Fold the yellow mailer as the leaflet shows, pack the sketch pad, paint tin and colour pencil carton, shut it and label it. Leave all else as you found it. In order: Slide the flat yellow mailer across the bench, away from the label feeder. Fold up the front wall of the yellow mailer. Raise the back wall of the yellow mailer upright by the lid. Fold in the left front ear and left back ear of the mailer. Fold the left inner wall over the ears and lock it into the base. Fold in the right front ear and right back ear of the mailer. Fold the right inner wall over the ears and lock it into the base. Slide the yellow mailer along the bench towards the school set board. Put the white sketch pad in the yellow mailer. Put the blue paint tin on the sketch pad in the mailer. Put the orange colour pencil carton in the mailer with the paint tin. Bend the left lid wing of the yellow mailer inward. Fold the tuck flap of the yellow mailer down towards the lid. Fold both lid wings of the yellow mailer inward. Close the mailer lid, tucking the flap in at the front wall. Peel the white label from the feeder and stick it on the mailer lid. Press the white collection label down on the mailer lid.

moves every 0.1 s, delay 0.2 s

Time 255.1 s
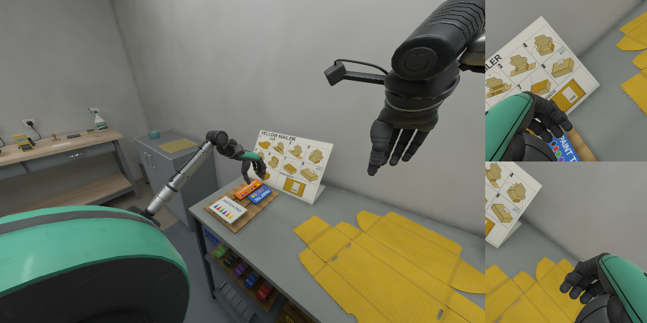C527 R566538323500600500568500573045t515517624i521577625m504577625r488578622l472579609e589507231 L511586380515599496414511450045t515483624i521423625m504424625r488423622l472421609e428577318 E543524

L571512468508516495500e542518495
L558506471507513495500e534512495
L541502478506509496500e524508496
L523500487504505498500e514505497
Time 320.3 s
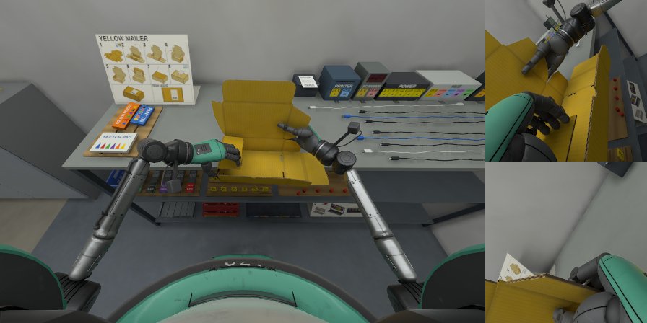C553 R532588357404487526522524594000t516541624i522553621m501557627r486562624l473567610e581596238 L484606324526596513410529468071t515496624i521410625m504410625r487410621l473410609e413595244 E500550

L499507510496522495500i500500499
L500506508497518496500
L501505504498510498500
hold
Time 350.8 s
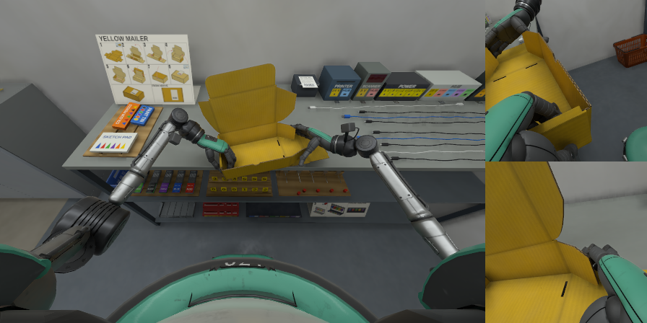C553 R543607350421562495491496600096t515463606i521630607m503630608r487631604l469625584e598585245 L480620332513591462401512495008t517456622i522432625m505432624r488431620l472432609e421584275 E500550

R491499503t501500501
hold
hold
R499501501t501501501i501499501
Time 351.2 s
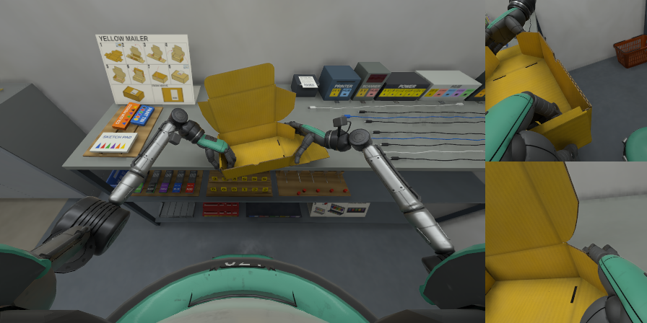C553 R538606351423563491487498599096t515463605i520630607m503630608r487631604l469625583e597584249 L480620332514591461401513495009t517456622i522432625m505432624r488431620l472432609e421584275 E500550

Rt500501501
Rm501495504r500495504l501496505
hold
Rm500495504r500495504
Rm500496504r500496504l501497503
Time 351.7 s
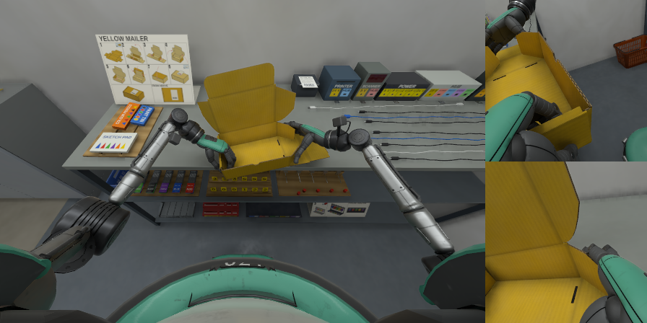C553 R538606351423563492487498599096t515464606i521631607m504629609r487630605l470624584e597584249 L480620332514591461401513495009t517456622i522432625m505432624r488431620l472432609e421584275 E500550

Rt500503502i500497502m500499500r500497503
Rt500505503i500496502l501498502
Rt500506504i500496503m500499500r500498501l501499502
Rt500504503
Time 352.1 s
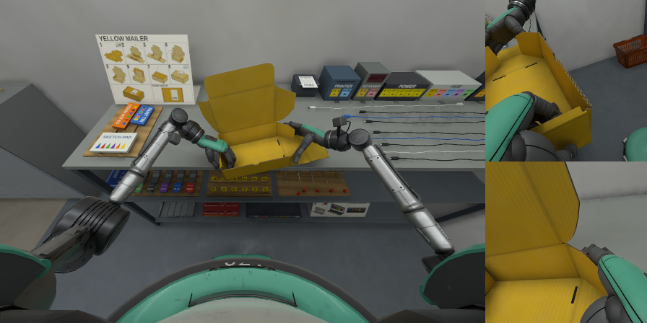C553 R538606351423563492487498599096t515464607i521630607m504625613r487624611l471619590e597584249 L480620332514591461401513495009t517456622i522432625m505432624r488431620l472432609e421584275 E500550

Rt501502502i501496503
Rm500498501r500499501
Ri501495503
Rt500501501l500501500
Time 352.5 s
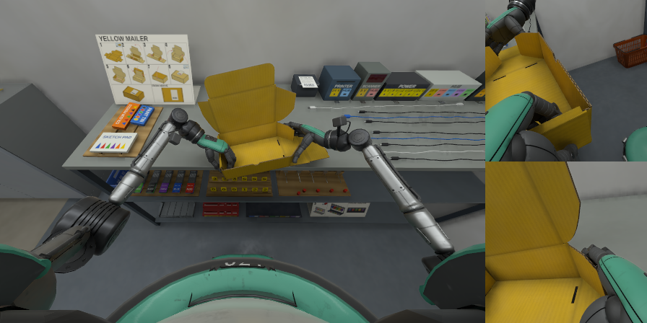C553 R538606351423563492487498599096t515468610i520629608m504625613r487622612l472617592e597584249 L480620332514591461401513495008t517456622i522432625m505432624r488431620l472432609e421584275 E500550

hold
hold
Rm500499501r500499501
R499502500499500500500i501496503 L499509499494501500500
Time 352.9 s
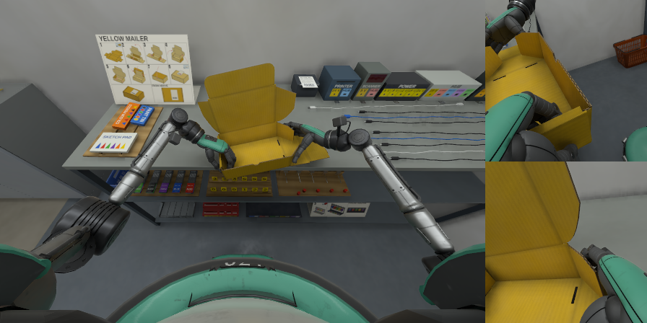C553 R538606351423563492488498599096t515468610i520628608m504623613r488621613l472617592e597584249 L480620332514591461401513495008t517456622i522433625m505432624r488431620l472432609e421584275 E500550

R501505496499502502500l500500501 L501508499496502501500
R504509492499504503500 L502507499497504502500
R505512489499505504500i500495504m500498501 L504505498498505502500
R505512488499505505500m500499501 L505504498499505502500
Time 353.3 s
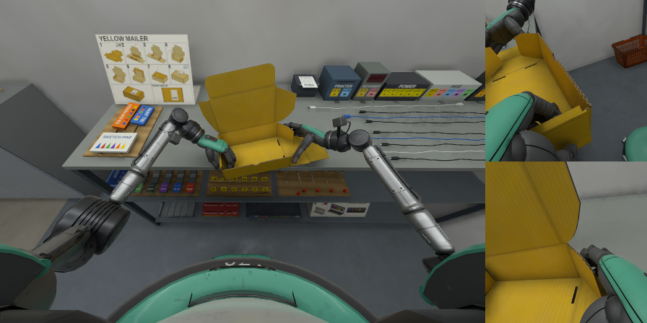C553 R538607350422562493489498599096t514468610i521628609m504623614r488620613l472617592e597585248 L480620332513592462401512496008t517456622i522433625m505433623r488432620l472432609e421584275 E500550

R505511488500506505500t501501501m500499501 L506503498500505502500t501478489r499501501
R505511487499506505500t502502501i500494503m500498501r500499501l499500500 L506502498501505502500
R505511487499506505500t502502502i500494503 L506500498502506502500
R504510488499505504500 L506500499502505501500r500502500
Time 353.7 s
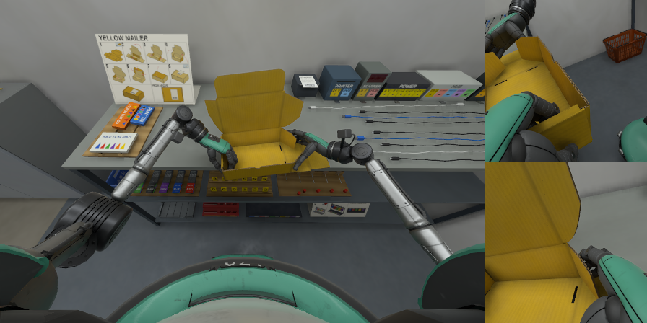C553 R541611346418557498496498600096t514468611i521627610m504622615r488620613l472615594e597586239 L481620331507593463400509504008t518456622i522433625m505433623r488432620l472432609e423583277 E500550

R501507492r500499500l500501499 L505500500501503500500r500503500
hold
Ri500495503 Lr500502500
R498501499 Lr500503499
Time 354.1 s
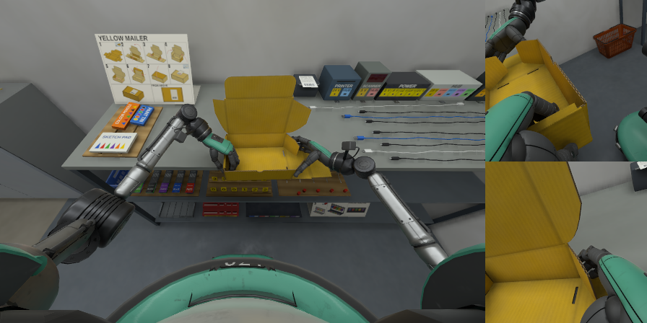C553 R543614342415553504503499600096t514469612i520626610m504621615r488619614l472614595e596587232 L482620331503594466401507511007t518456622i522433625m505433623r488435621l472432609e423582278 E500550

Rt503502501 Lt500480490
R498501499500500500500 L503498500502499499500t500490496i499506499m500501500r500501500
L503495500504497497500t500501500i500499500m500499500r500499500
L503493500507496496500m500499500r500498500l500499500
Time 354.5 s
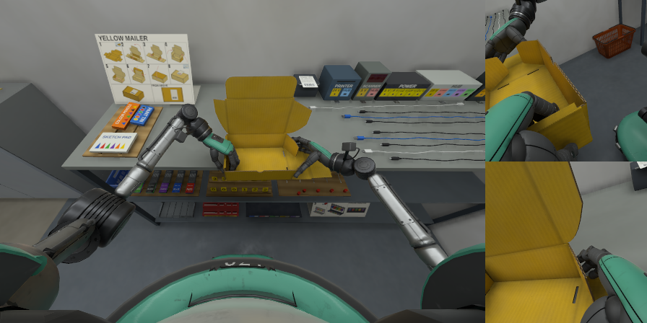C553 R543614341415553504503499600096t514469612i520626610m504621615r488619614l472614595e596587232 L482620331503594466401507511007t518456622i522433625m505434623r487436621l472432609e424582278 E500550

L503493499508496495500t500499499i500498500m500498500r500498500l500498500
L503494498508496495500t500498499i500498500m500498500r500498500l500497500
Rt500502501i500495503 L503494498507496495500t500497498i500497500m500497500r500497500l500496500
L503493498507496495500t499511500i500491500m500491501r500491500l500491500
